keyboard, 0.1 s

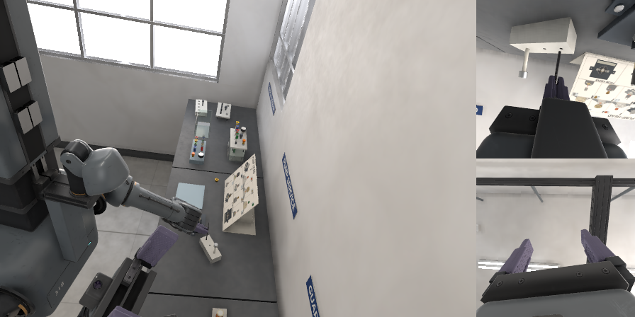R -47 328 185, 38 -92 -6, 20 2 98, 94. L 49 1284 987, 87 49 2, -3 0 100, 5. Base. Camera 1398, 11 62 78, 99 -17 0

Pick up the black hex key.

L> f2 x4
